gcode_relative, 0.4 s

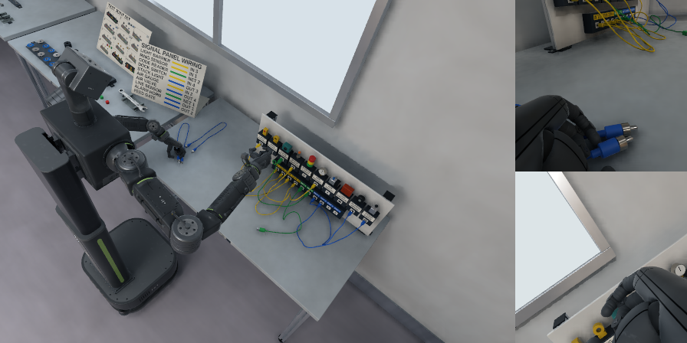R 507 -402 390, 56 79 -26, 82 -57 0, 14, tips 14 21 90, 14 58 92, 5 36 63, -9 34 55, -18 33 50. L 416 24 3, -33 -49 -81, -79 61 -5, 15, tips 14 -21 90, 14 -59 92, 5 -37 62, -9 -34 55, -18 -33 50. Base. Camera -231 -891 1390, 51 33 -79, 67 -74 13

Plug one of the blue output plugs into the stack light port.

T1 G91 G1 X0.0 Y0.0 Z0.0 A0.0 B0.0 C0.0 S14.1
T2 G91 G1 X-2.8 Y-3.9 Z-0.5 A0.0 B0.0 C0.0 S14.3
